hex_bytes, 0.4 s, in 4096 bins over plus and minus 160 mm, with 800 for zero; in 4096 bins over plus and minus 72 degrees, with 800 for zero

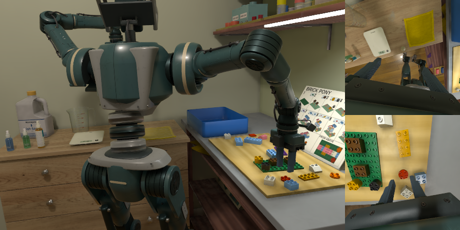R 371 400 886, -1 100 0, 36 0 -93, 40. L -282 63 1444, 0 100 0, 95 0 -32, 110. Base. Camera 465, -1 23 97, 100 4 0

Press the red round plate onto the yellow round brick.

7FD80F864800800800A30800800800800800800000800800800
